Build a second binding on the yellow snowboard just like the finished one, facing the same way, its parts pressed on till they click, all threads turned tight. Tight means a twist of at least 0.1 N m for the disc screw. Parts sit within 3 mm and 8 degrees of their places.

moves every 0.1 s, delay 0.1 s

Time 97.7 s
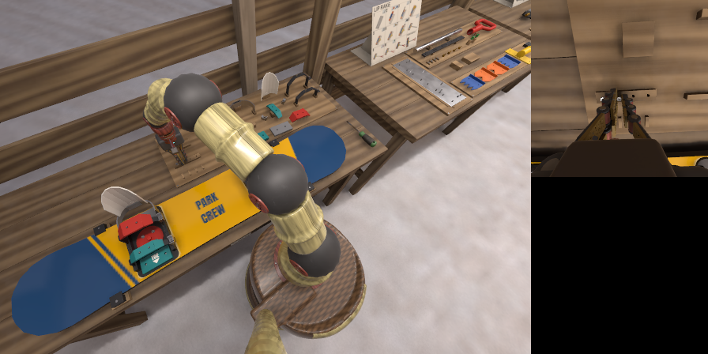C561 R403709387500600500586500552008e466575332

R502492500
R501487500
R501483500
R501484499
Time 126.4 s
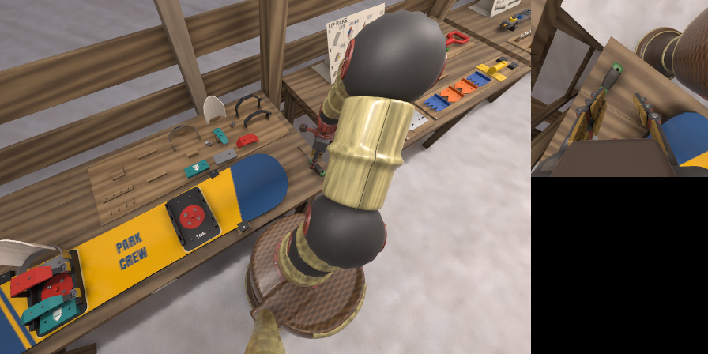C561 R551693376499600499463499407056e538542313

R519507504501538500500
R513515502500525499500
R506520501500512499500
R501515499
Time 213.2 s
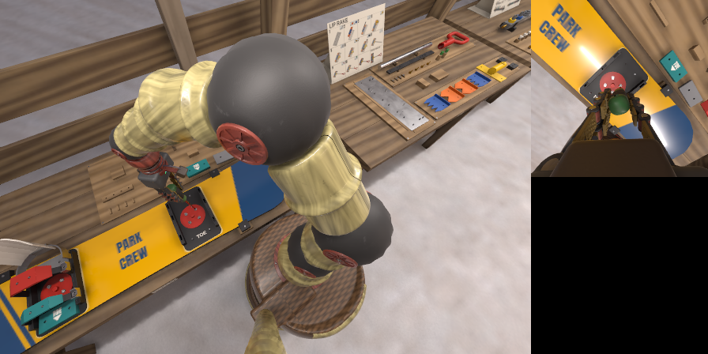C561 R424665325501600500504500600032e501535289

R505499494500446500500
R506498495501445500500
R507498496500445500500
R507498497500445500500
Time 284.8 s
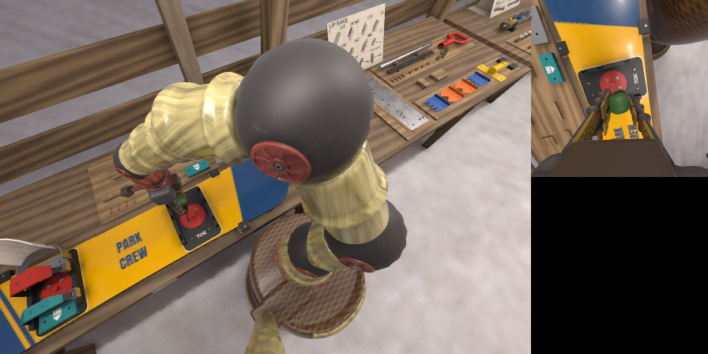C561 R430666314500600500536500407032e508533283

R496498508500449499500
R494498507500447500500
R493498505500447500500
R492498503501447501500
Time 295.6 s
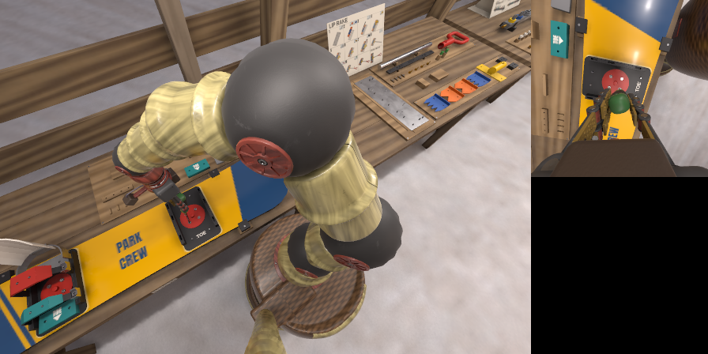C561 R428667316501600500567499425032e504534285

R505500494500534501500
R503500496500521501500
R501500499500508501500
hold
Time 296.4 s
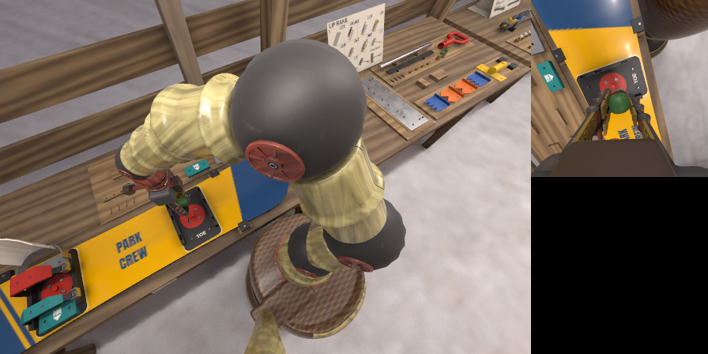C561 R430667313501600499520499402032e506534284

R500500493500533501500
R500500496500521501500
hold
hold
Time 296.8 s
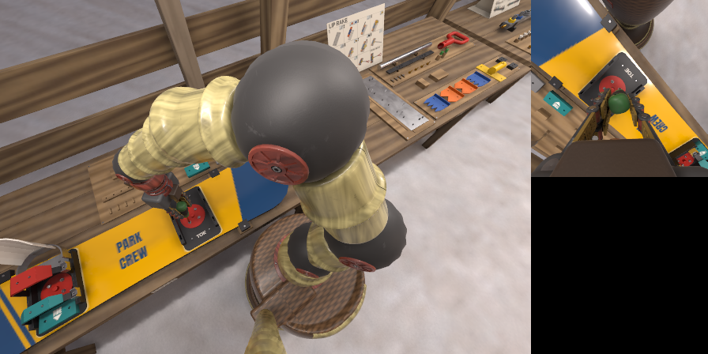C561 R430667311501600500484500401032e506533284

R501500500501501501500
hold
hold
R501496500
R501493501500497501500
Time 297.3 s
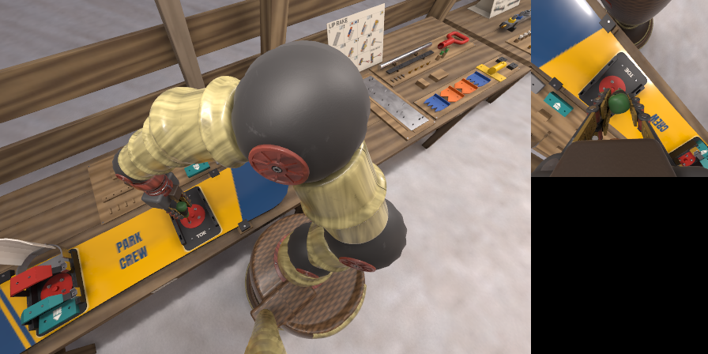C561 R430667311501600499483500402032e507533283

R501493505500478501500
R502496509500457501500
R500497510501447501500
R498498510501446500500
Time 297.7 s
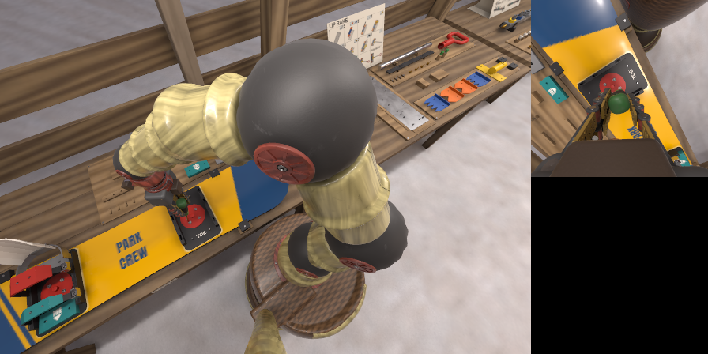C561 R430666313500600499515499401032e508533283

R496498509501446500500
R493498508500445500500
R492498506500445500500
R492499503501446500500
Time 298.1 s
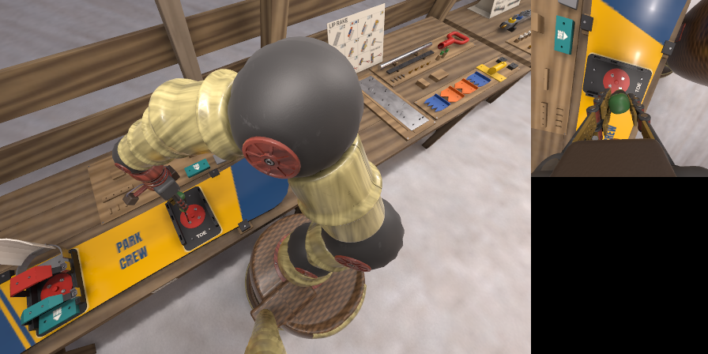C561 R427665317500600500582500443032e505534285

R491498501501446500500
R491497499500445500500
R491498498500445500500
R491498496500445500500
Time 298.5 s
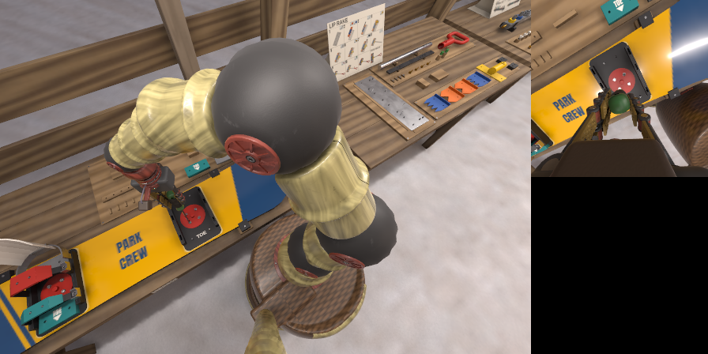C561 R423666318501600500598499521032e502534286

R493498493500446500500
R495498491500446500500
R496498490500445501500
R498498490500445501500
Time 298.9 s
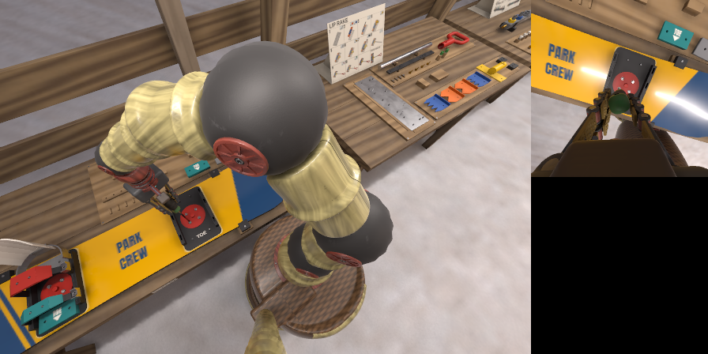C561 R420666315501600500552499585032e500535286

R501498489500446500500
R502498489500446500500
R504498489500445500500
R507498490500445500500
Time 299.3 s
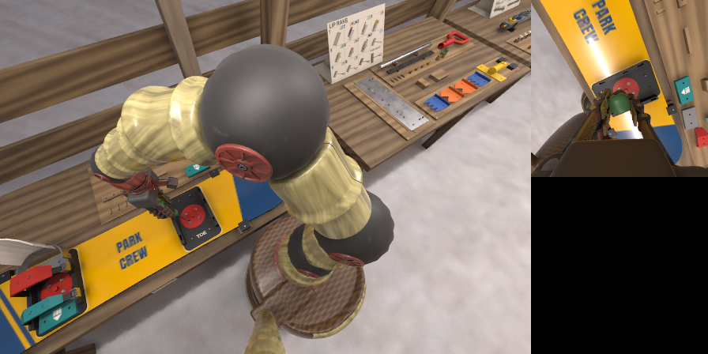C561 R419666311500600500483500599032e500535284

R509498492500446500500
R510498493500446500500
R511499495500445500500
R512499497501445500500
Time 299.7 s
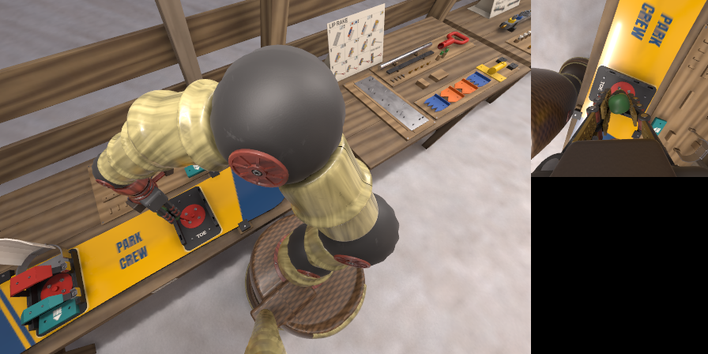C561 R422665307500600500412500547032e503534283

R512498500501446500500
R512498501500449500500
R508502501500468500500
R503505500500492500500
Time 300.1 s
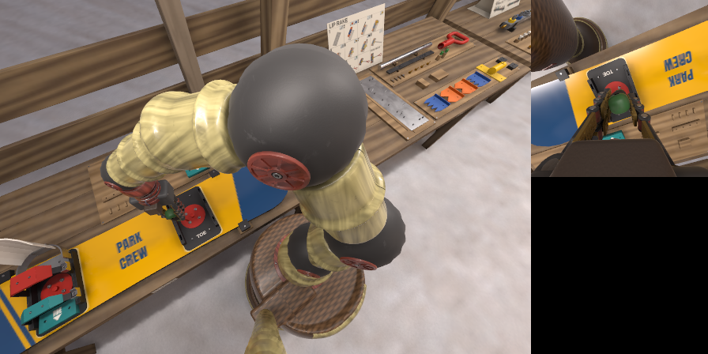C561 R426666307500600500405500469032e507533282

R497504499500520500500
R492502498500541500500
R491502500500551500500
R492502501500550501500
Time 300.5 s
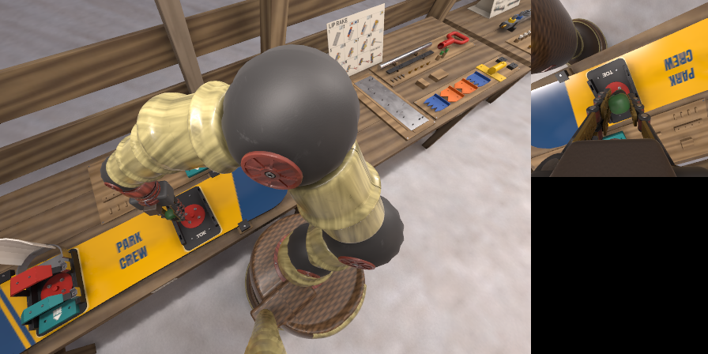C561 R425667307500600500402500480032e504534283

R496502502500532501500
R500502501500512501500
hold
hold
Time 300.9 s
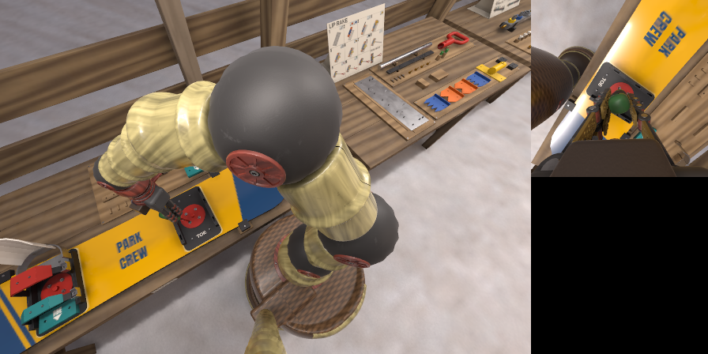C561 R422667307501600500407501536032e502534283

R499502501500515501500
R497502503500529501500
R496502504500535500500
R497502504500534501500
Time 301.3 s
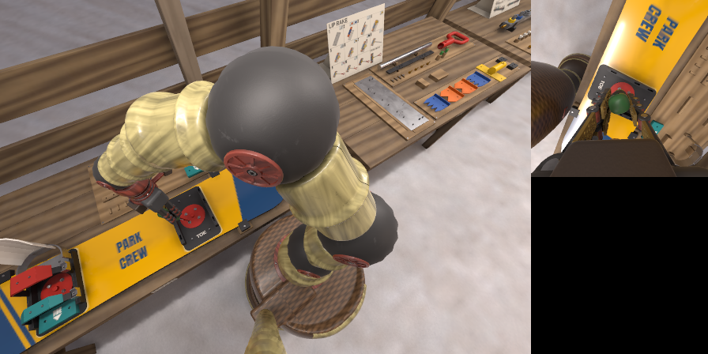C561 R421667308500600500413500549032e501535284

R499502503500522501500
hold
hold
hold
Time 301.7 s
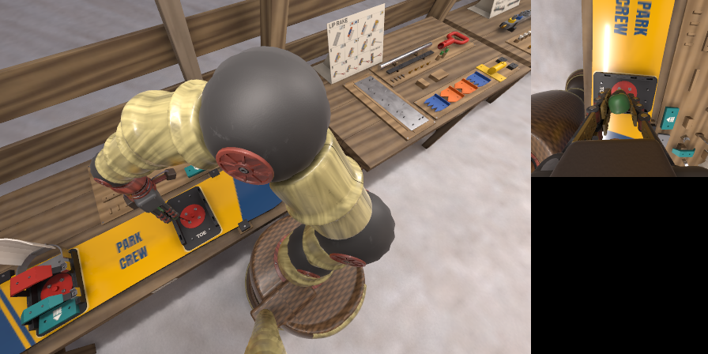C561 R419667309500600500437501578032e500535284

R500502502500515500500
R499502505500530500500
R499502506500535501500
R501502506501533501500
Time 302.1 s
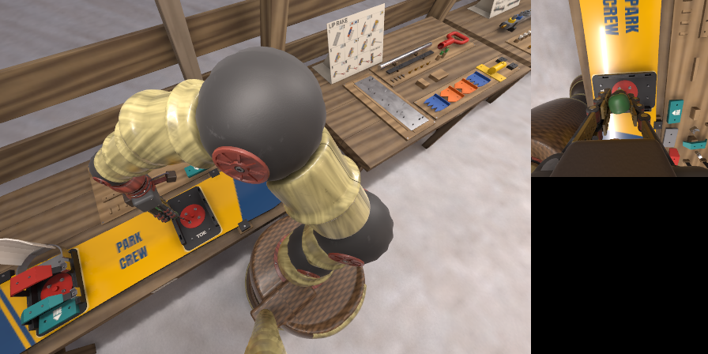C561 R419667310501600500455501589032e499535285

R501502503501521501500
R502502501
R502502500500502501500
hold
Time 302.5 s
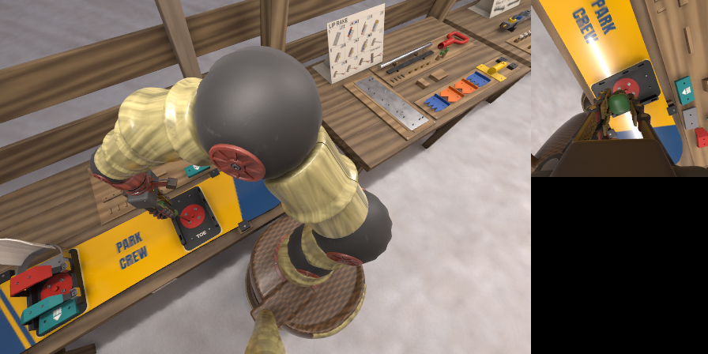C561 R418667312501600500484500599032e498535285

hold
R501502503500515500500
R502502506500530500500
R503502507500535501500
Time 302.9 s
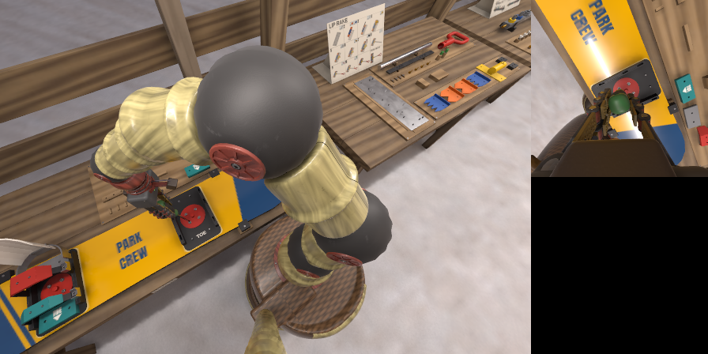C561 R418667312501600500492500600032e498535286

R504502506501533501500
R503502503501521501500
hold
R501502500501502500500
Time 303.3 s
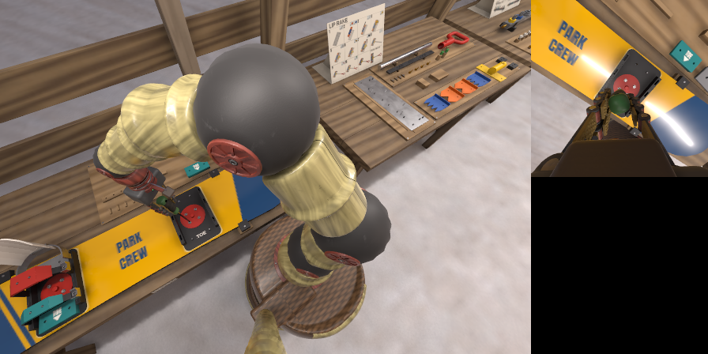C561 R418667314501600500533500594032e498536286

hold
hold
R504502502500515501500
R506501505500529501500
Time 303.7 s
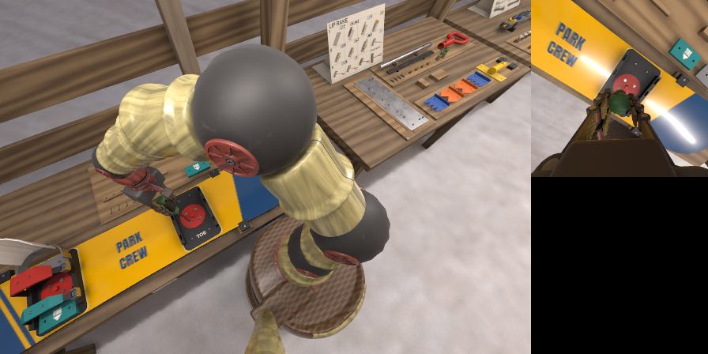C561 R418667315501600500536500593032e498536286

R507501505500535501500
R507501504501534500500
R505500503501521499500
hold
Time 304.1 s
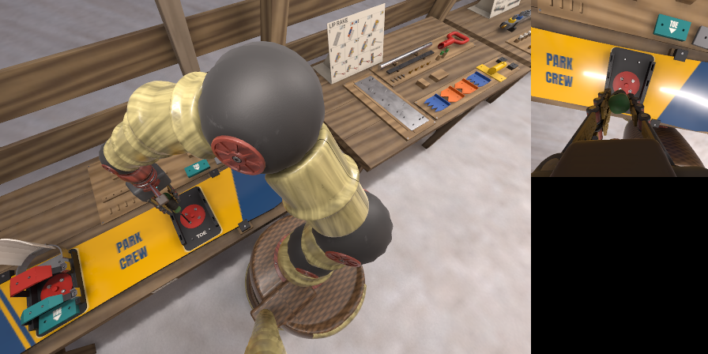C561 R420667317500600500574500568032e499535286

R502500500501501500500
hold
hold
R504499502500515500500
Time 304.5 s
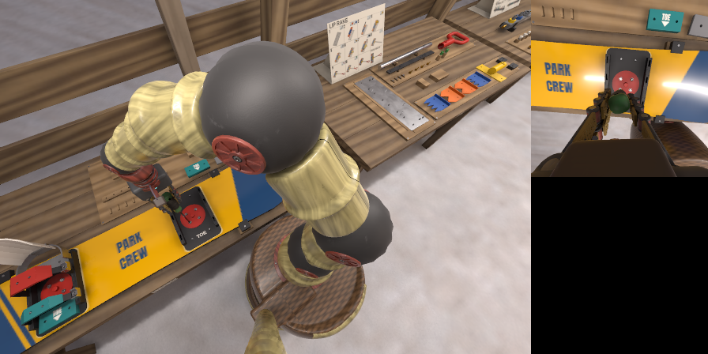C561 R421667317500600500578500563032e500535287

R507499503500529499500
R508499502501535500500
R508499501501532500500
R506499501500520500500
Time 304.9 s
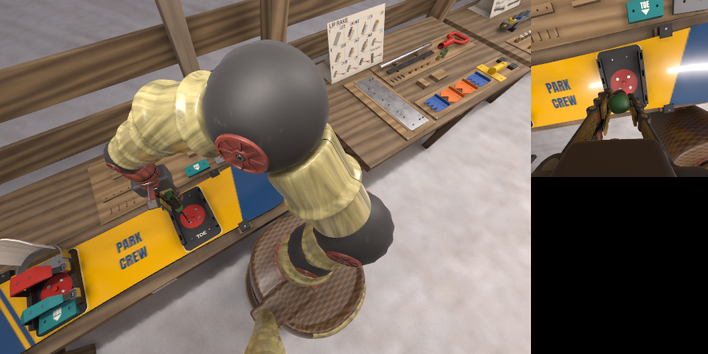C561 R422667318500600500592500539032e501535286

hold
R501499500500501499500
hold
hold
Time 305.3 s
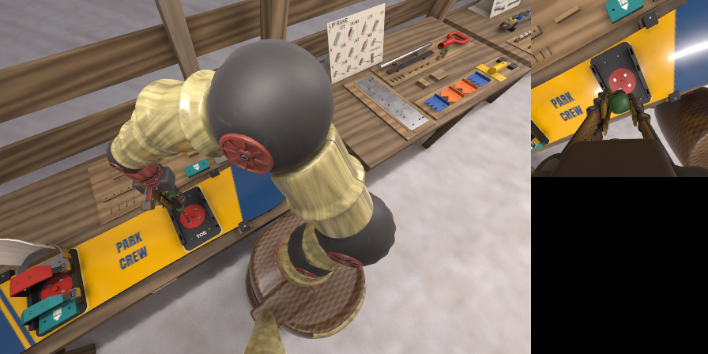C561 R423667318500600500599500515032e501535287

R505499500500514500500
R508499500500529500500
R509499499500535500500
R508499498500533500500
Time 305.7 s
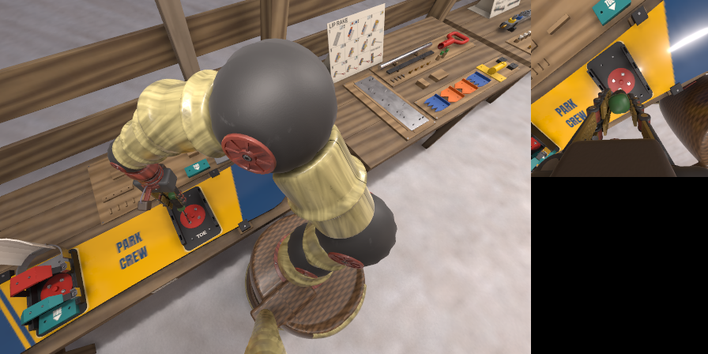C561 R424667318500600500600500501032e502535286

R505499498500520500500
R502499499500507500500
R501499500
hold
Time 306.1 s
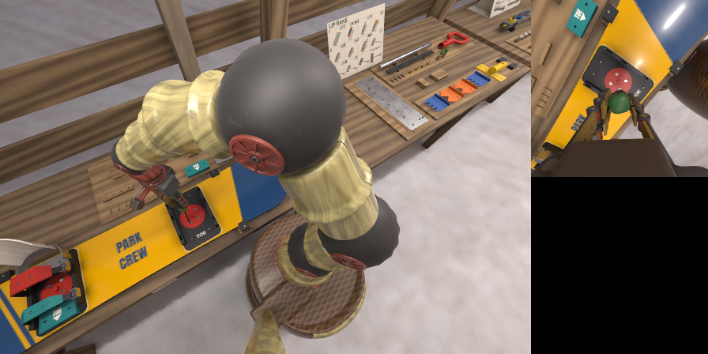C561 R426667318501600500593499464032e503534286

R502499500500502501500
R504499498500514501500
R506499497500527501500
R506499496500534500500
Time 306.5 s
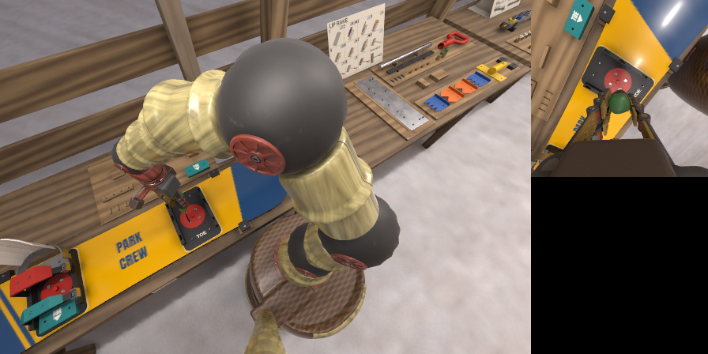C561 R427667318501600500590499455032e504534286

R506499495500533500500
R504499497500520501500
R502499499500507501500
hold
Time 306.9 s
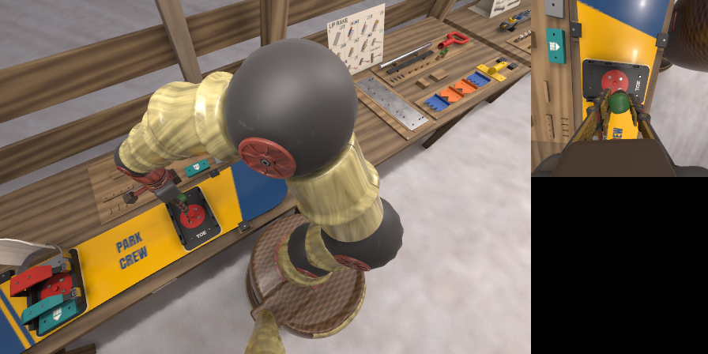C561 R429667316501600500564499424032e505534285

hold
R503499497500514501500
R504499494500529501500
R504499493500535501500
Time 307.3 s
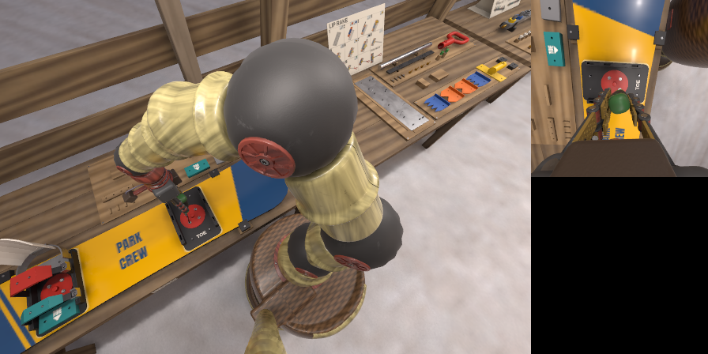C561 R429667316501600500556499417032e505534285

R503499494500533501500
R502499496500521501500
hold
hold
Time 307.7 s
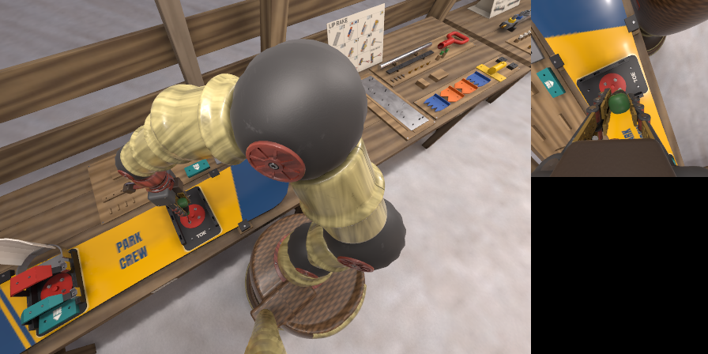C561 R430667313501600499516499401032e506533284

hold
R501495500
R500492501501496501500
R499492504501477501500
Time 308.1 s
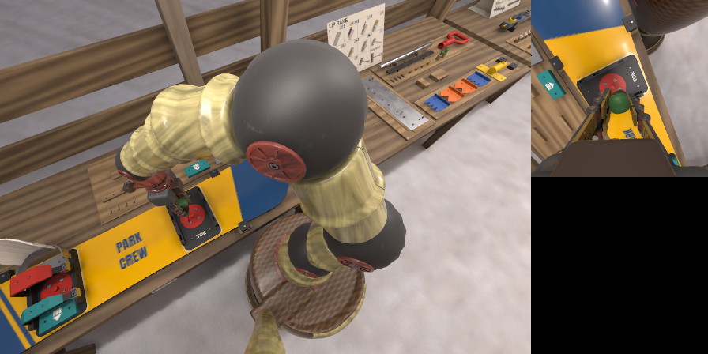C561 R430667313501600499515499401032e507533284

R499496507500456500500
R496498509500446500500
R494499509500445500500
R492498507500445500500
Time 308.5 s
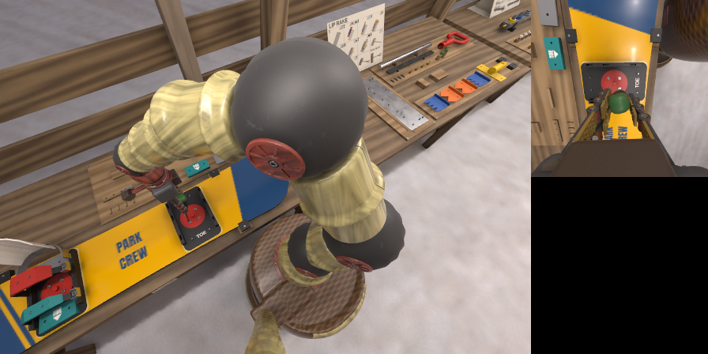C561 R429666315501600500556499417032e506533285

R492498504500445500500
R491498502501444501500
R491498500501444501500
R491498498500445500500
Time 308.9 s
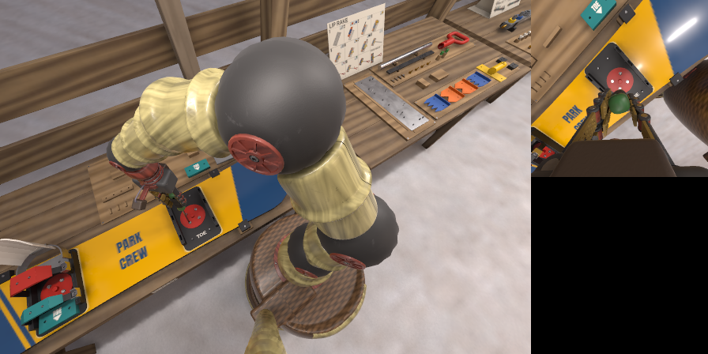C561 R425666318501600500599499484032e503534286

R491498496500445500500
R492498494500445500500
R494498491500444500500
R496498490500444500500
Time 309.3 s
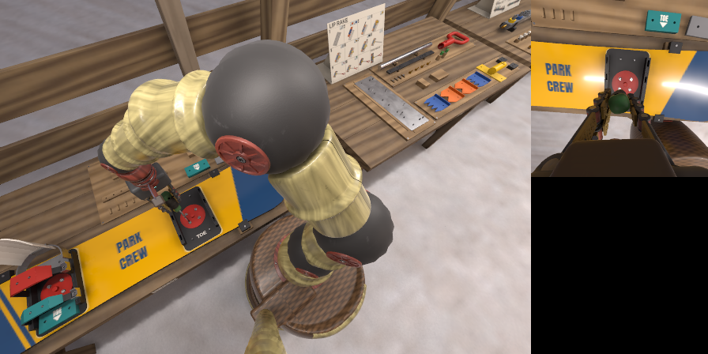C561 R420666316500600500571500570032e500535286

R498498489500445500500
R500498489500445500500
R502498489500445500500
R505498489500445500500
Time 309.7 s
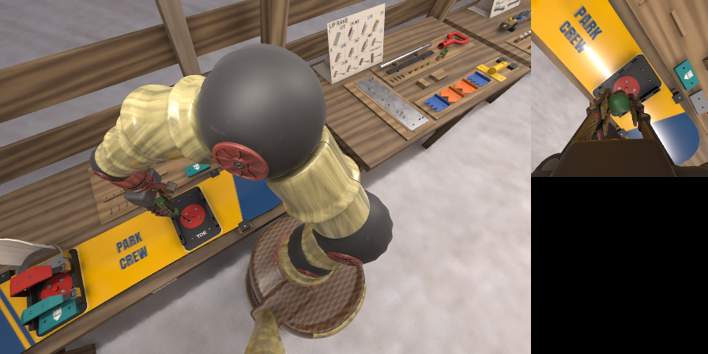C561 R419666312500600500496500600032e500535285

R507498490500444500500
R509498491500444500500
R510498493500445500500
R511498495500445500500
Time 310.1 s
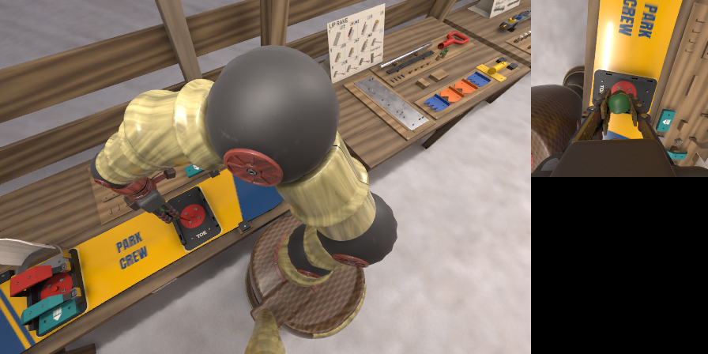C561 R420666308500600500431500572032e502534283

R512498497500444500500
R512498500500444500500
R512499501500449500500
R508502501500468500500
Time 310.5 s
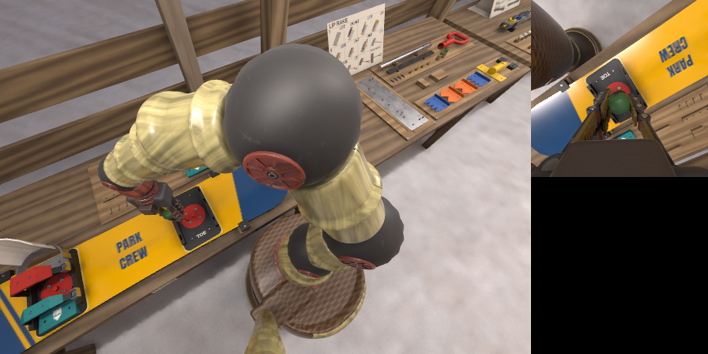C561 R425666307500600500401500487032e506533282

R503505500500492500500
R497504499500520500500
R492501498500541500500
R491501500500551500500
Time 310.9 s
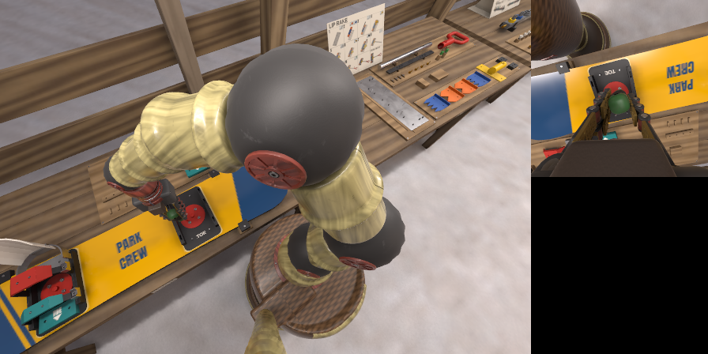C561 R426667307500600500404500472032e505534283

R492501501500549501500
R496501501500532501500
hold
hold
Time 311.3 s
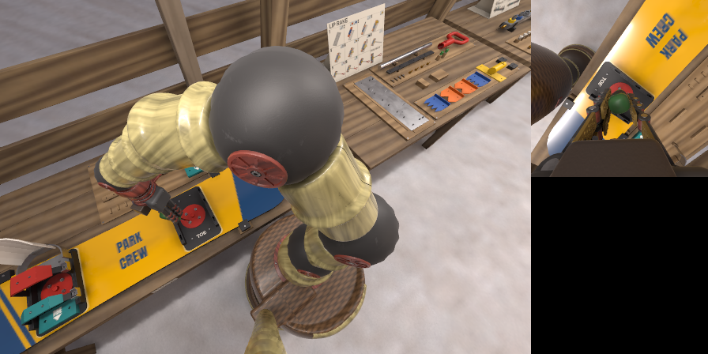C561 R422667307501600500405501532032e502534283

hold
R499501501500515501500
R496501503500530501500
R496501504500535500500
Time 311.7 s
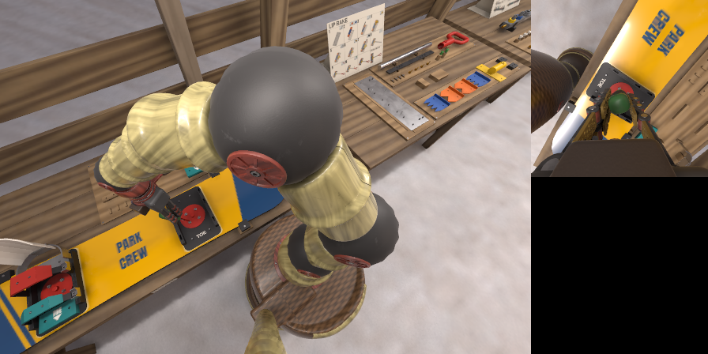C561 R421667307500600500410500543032e502534283

R497501504500533500500
R500501503500521501500
R502501501500508501500
hold
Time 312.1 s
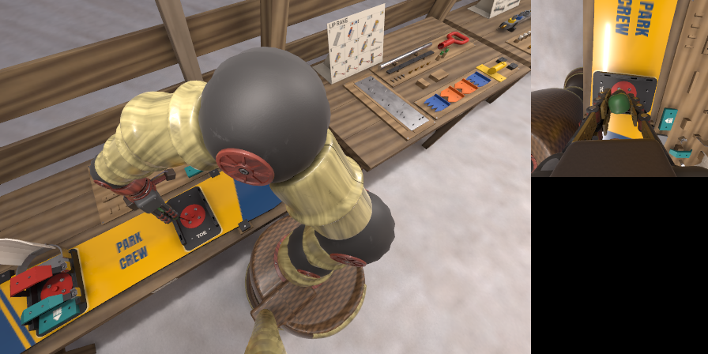C561 R420667309500600500436500577032e500535284

R502501500500501500500
R501501500500503500500
R500501503499515500500
R499501505499528500500
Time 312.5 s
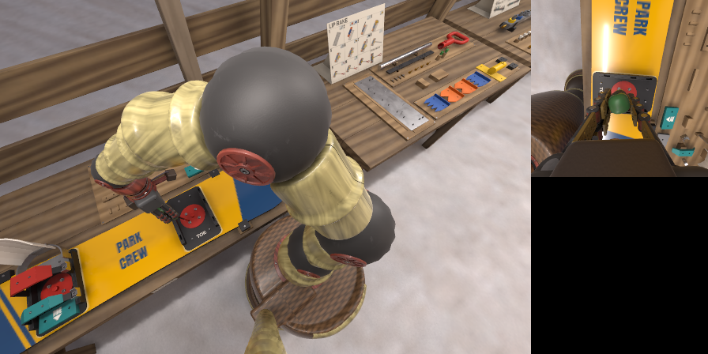C561 R419667309500600501438500578032e500535284

R500501506500535500500
R501501505500534500500
R502501503500521501500
R502501501500508501500
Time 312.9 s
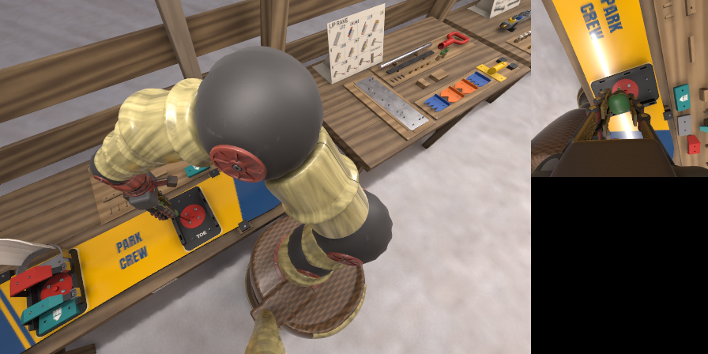C561 R418667311501600500472500596032e499535285

hold
hold
R501501502500515500500
R502501505500529500500
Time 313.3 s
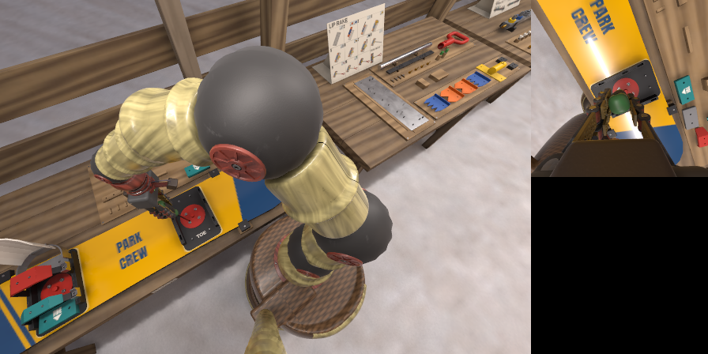C561 R418667312500600501485499599032e499535285

R503501507499535501500
R503501506499534501500
R503501503500522501500
hold
